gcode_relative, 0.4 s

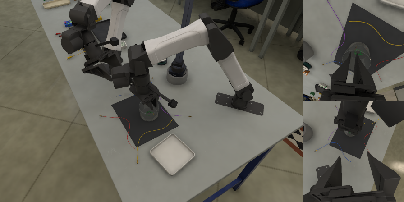R 225 -188 154, 19 53 -83, 98 -7 17, 75. L 253 -21 54, -22 -2 -98, 89 -42 -19, 14. Camera 750 179 697, -61 -26 -75, -37 93 -1

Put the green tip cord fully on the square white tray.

T2 G91 G1 X-0.6 Y0.1 Z-32.9 A0.1 B0.1 C-0.4 S14.4
